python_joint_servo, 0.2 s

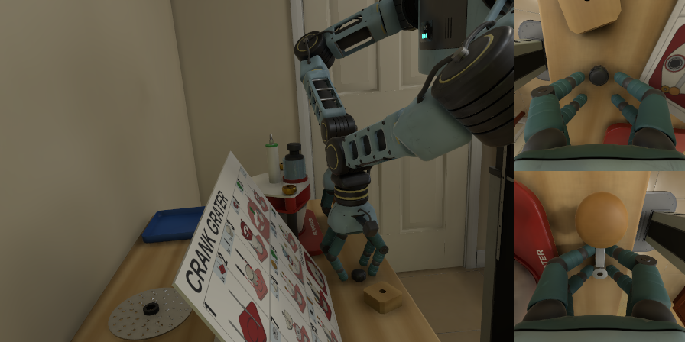R joints 74 29 -126 111 -124 56 97, 305 -92 15, 0 3 -100, -100 0 0, 8, tips 18 -11 130, 19 13 130, -19 17 131, -19 -15 131. L joints 52 43 -98 110 -130 69 84, 333 138 18, 0 0 -100, 99 14 0, 39, tips 19 27 131, 19 -28 131, -19 -27 131, -19 26 131. Torso joints 810. Base. Camera 485 810 414, 2 -96 -27, -99 1 -10
right.servo_j([1.290, 0.502, -2.191, 1.935, -2.167, 0.975, 1.694])
right.gripper.move(0.008)
right.move_thumb(0.018, -0.011, 0.130)
right.move_index(0.019, 0.013, 0.130)
right.move_middle(-0.019, 0.017, 0.131)
right.move_ring(-0.019, -0.015, 0.131)
left.servo_j([0.914, 0.757, -1.715, 1.915, -2.264, 1.211, 1.469])
left.gripper.move(0.039)
left.move_thumb(0.019, 0.027, 0.131)
left.move_index(0.019, -0.028, 0.131)
left.move_middle(-0.019, -0.027, 0.131)
left.move_ring(-0.019, 0.026, 0.131)
torso.move(0.810)
base.move(0.000, 0.000, 0.000)

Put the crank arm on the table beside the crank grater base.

right.servo_j([1.289, 0.502, -2.191, 1.934, -2.169, 0.973, 1.695])
right.gripper.move(0.000)
right.move_middle(-0.019, 0.017, 0.130)
right.move_ring(-0.019, -0.015, 0.130)
left.servo_j([0.914, 0.757, -1.715, 1.917, -2.265, 1.211, 1.470])
left.move_thumb(0.019, 0.028, 0.131)
left.move_index(0.019, -0.027, 0.131)
left.move_ring(-0.019, 0.027, 0.131)
